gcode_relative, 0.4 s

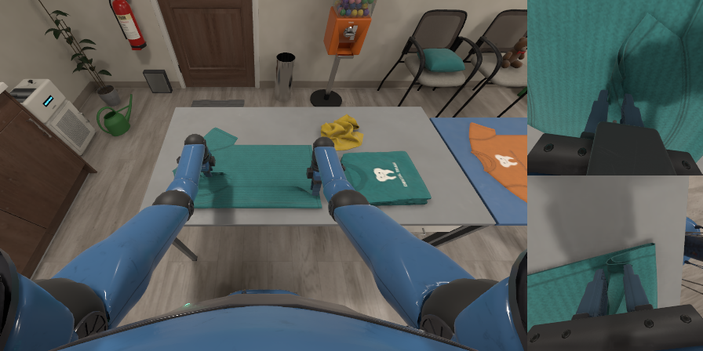R 577 -226 813, -30 0 -95, -95 -1 30, 26. L 673 256 817, 12 0 -99, -99 -1 -12, 22. Base. Head 0 56. Camera 102 0 1633, 56 0 -83, 0 -100 0

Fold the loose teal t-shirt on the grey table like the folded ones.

T1 G91 G1 X22.0 Y-0.1 Z5.3 A0.0 B-5.8 C0.0 S44.0
T2 G91 G1 X20.7 Y0.5 Z3.0 A0.0 B-5.7 C0.0 S44.6
